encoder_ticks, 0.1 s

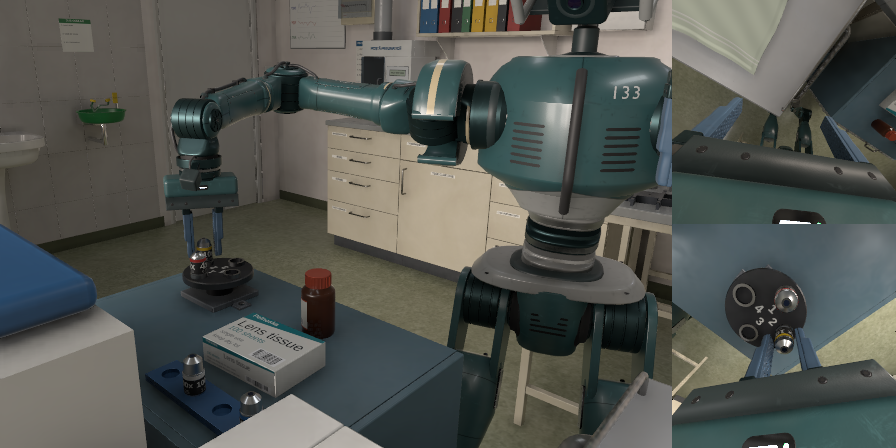R joints 58 101 -63 104 94 -84 -36, 320 -535 74, 1 0 -100, 64 -77 1, 31. L joints 126 27 -105 80 -59 98 -129, 484 134 284, 0 0 -100, 0 -100 0, 110. Torso joints 429. Base. Camera 1029 -10 381, -88 -36 -30, -38 92 0
2706,3201,1333,3235,3123,1097,1642,31,3480,2355,851,2961,1374,3158,581,110,429,0,0,2048

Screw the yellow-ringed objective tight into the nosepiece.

2699,3199,1341,3235,3122,1094,1308,31,3480,2355,851,2961,1374,3158,581,110,429,0,0,2048
